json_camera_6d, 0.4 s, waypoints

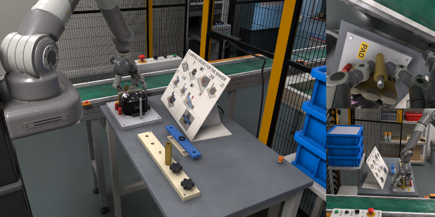R -182 -88 1479, 1 88 48, 71 -34 62, 20, tips 0 -24 175, 30 95 176, 0 20 177, -30 95 176. Camera 1489, 1 -89 -46
{"arm": {"position": [-0.182, -0.088, 1.479], "rotation": [-0.707, -0.334, 0.624, 0.707, -0.344, 0.617], "gripper": 0.020, "thumb": [0.000, -0.024, 0.175], "index": [0.030, 0.095, 0.176], "middle": [0.000, 0.020, 0.177], "ring": [-0.030, 0.095, 0.176]}}

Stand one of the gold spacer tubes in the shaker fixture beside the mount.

{"arm": {"position": [-0.176, -0.144, 1.435], "rotation": [-0.707, -0.334, 0.623, 0.707, -0.344, 0.618], "gripper": 0.044, "thumb": [0.000, -0.035, 0.175], "index": [0.030, 0.113, 0.166], "middle": [0.000, 0.032, 0.177], "ring": [-0.030, 0.114, 0.165]}}
